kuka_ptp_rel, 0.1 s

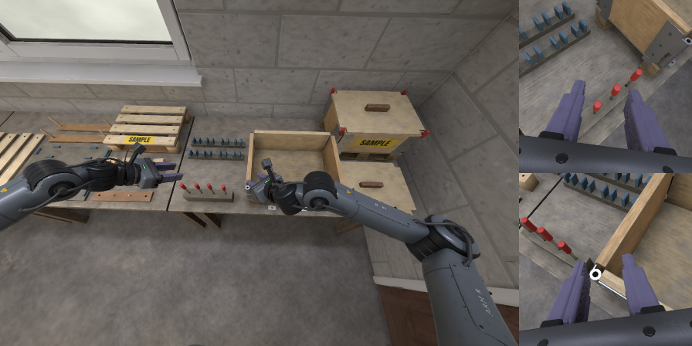R joints 60 30 -76 113 -47 -43 -83, 497 51 290, 52 51 -68, 69 -72 0, 36. L joints 106 87 -121 116 -33 8 -106, 489 341 317, 50 -50 -71, -71 -71 0, 44. Torso joints 552. Base. Head 6 62. Camera 224 7 866, 47 5 -88, 11 -99 0

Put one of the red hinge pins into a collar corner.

R: PTP_REL {A1 0.06, A2 -3.73, A3 -0.76, A4 -2.99, A5 0.67, A6 -1.15, A7 -0.31}
